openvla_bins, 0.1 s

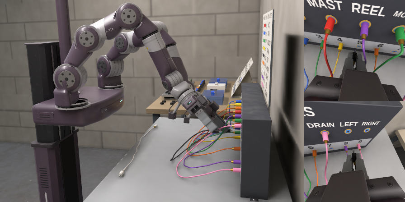R 208 91 1105, 59 74 -32, -35 -12 -93, 12. L 295 109 1303, 72 69 3, -25 30 -92, 12. Base. Camera 510, -3 -98 -21

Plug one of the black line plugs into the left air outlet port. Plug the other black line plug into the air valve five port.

135 129 125 127 123 128 0 130 138 128 128 128 128 0 128 128 128
